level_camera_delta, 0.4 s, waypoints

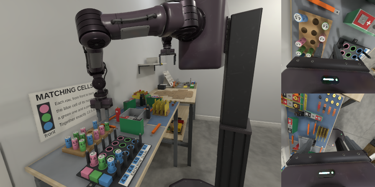R 229 3 1111, 0 100 0, 100 0 -2, 110. L -225 288 666, 0 100 -1, 99 0 -16, 35. Base. Camera 407, -1 22 98, 100 5 0

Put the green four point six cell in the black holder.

R500500499 L497513555501470500500 B500500500
